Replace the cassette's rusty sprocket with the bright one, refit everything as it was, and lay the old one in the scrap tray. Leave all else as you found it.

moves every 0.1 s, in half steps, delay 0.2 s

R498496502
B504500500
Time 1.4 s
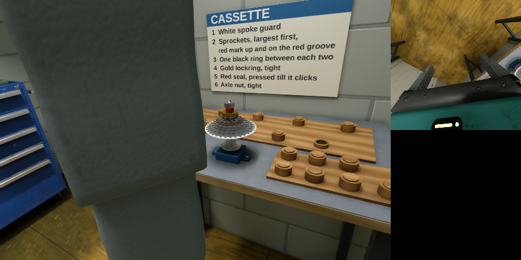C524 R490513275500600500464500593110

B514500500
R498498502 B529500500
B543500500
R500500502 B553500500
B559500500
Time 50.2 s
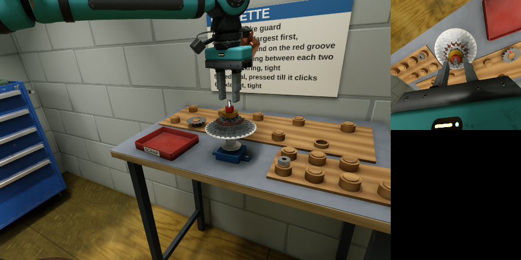C524 R518548394500600500430500572033

hold
hold
hold
R498498500500500500477
hold
hold
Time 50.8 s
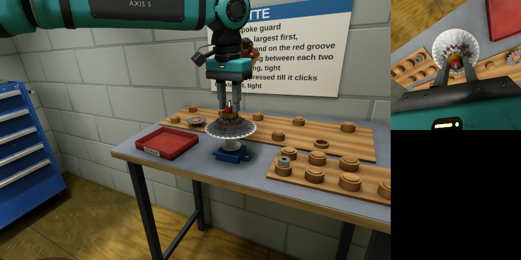C524 R518552393500600500430500572033

hold
R498496500
R498492500
R498488500
R498480500
R498472500500500498500
R498462500
R498458500
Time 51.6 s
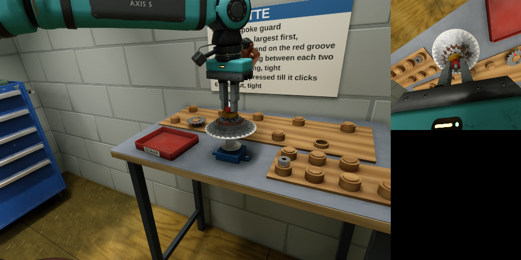C524 R518551393499600500430500572020

R500466500
R502462500
R508454497
R523454492
R547480485
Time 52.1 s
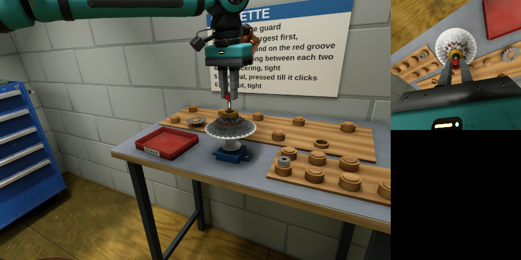C524 R518541393500600500430500572020

R574520479
R596566473
R607594467
R605610467
R596614469
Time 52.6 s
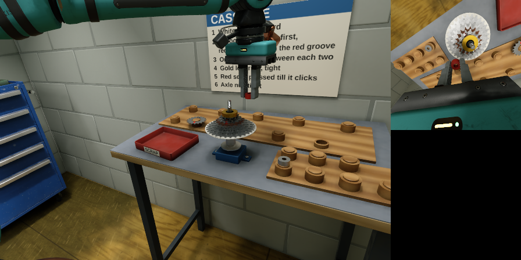C524 R535548389500600500430500572020

R580608475
R564596480
R543578487
R527562492
R512542495
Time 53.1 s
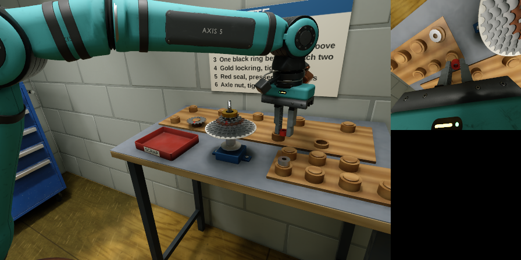C524 R553572383500600500430500572020

R502526498
R498512500
hold
R498498500
hold
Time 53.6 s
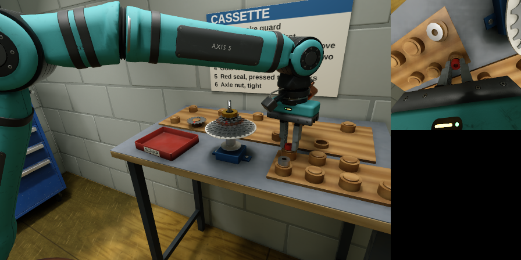C524 R555579383500600500430500572020

hold
R498498500500500500530
hold
R498496500
hold
R498490500
R498480500
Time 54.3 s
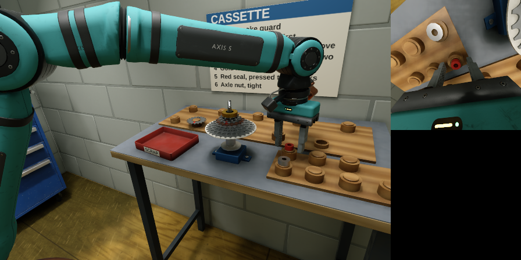C524 R555578383500600500430500572050

R492458503500516500500
R477430506500546500500
R453408513500578500500
R426396521500600500500
R406394528500612500500
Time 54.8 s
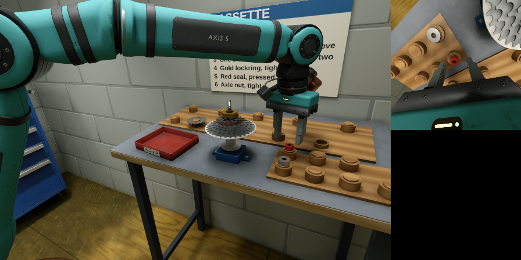C524 R552568384500600500449500586050

R394396531500618500500
R392398531500618500500
R396414529500618500500
R406436528500618500500
R426460521500620500500
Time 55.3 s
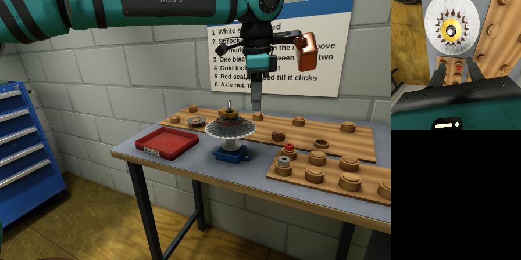C524 R529545390500600500537500593050

R447480516500622502500
R467500508500626502500
R484524505500628502500
R494542500500628500500
R498558500500628500500
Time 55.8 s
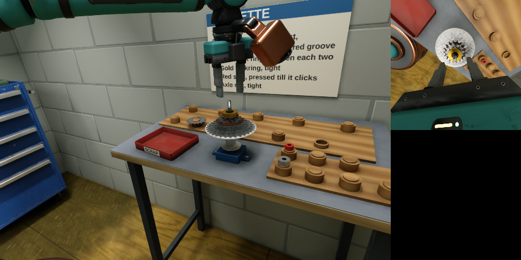C524 R518542394500600500598500521050

R498560498500624500500
R498550500500612502500
R498532500500588502500
R498514500500552500500
hold
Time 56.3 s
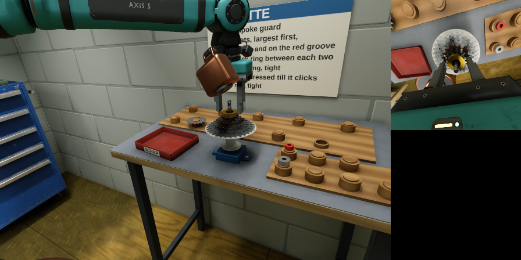C524 R518554394500600500576500435050

hold
hold
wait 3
R498498498
hold
hold
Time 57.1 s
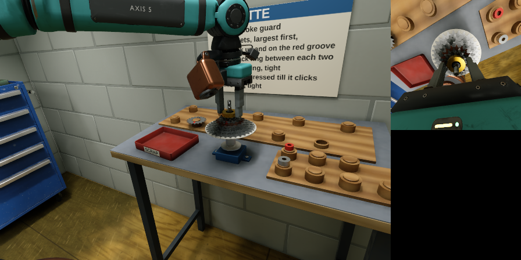C524 R518555393500600500570500428050

hold
R498498498500500500479
hold
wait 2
R500498500500492500500
R500498500500466500500
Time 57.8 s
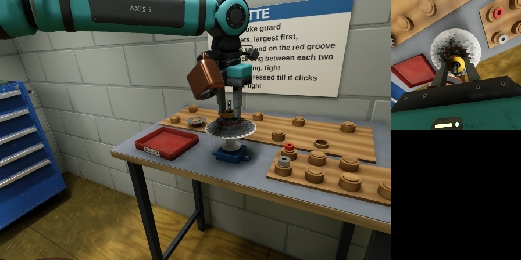C524 R518555393500600500570500428039

R500496500500432500500
R500496500500400500500
R498496500500380500500
R498496500500372500500
R498496500500370500500
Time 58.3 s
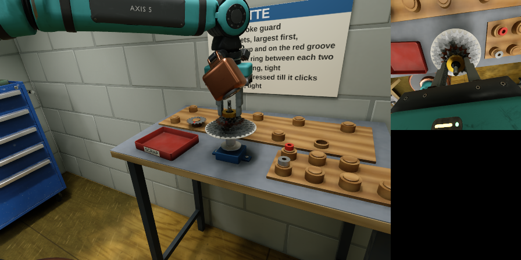C524 R518555393500600500597500474039

R498496500500372500500
R498496500500372500500
R498496500500372500500
R498496500500372500500
R498496500500372500500
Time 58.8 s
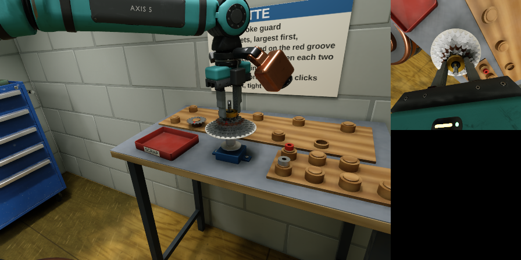C524 R518555393500600500572500569039

R498496500500372500500
R498496500500370500500
R498496500500370500500
R498496498500372500500
R498496498500372500500
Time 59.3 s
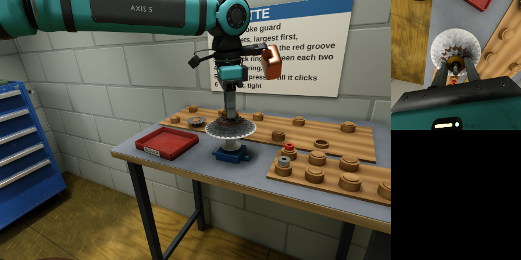C524 R518555393500600500478500598039

R498496498500372500500
R498496498500372500500
R498496498500372500500
R498496498500372500500
R498496498500372500500
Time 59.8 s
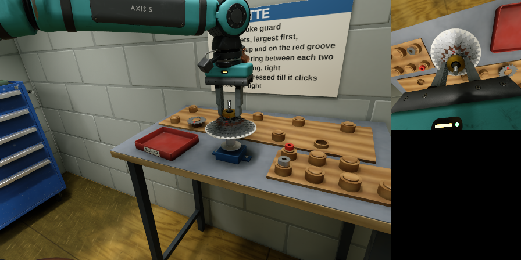C524 R518555394500600500406500533039

R498496498500372500500
R498496498500372500500
R498496498500372500500
R498496498500372500500
R498496498500370500500
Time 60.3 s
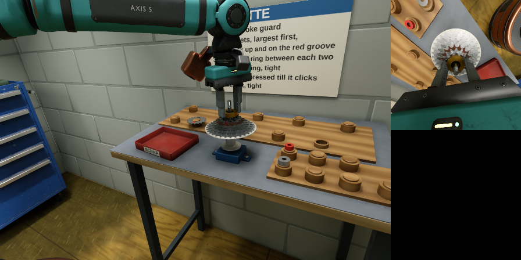C524 R518555394500600500422500437039

R500496498500374500500
R500496498500388500500
R500496498500408500500
R500496498500442500500
hold
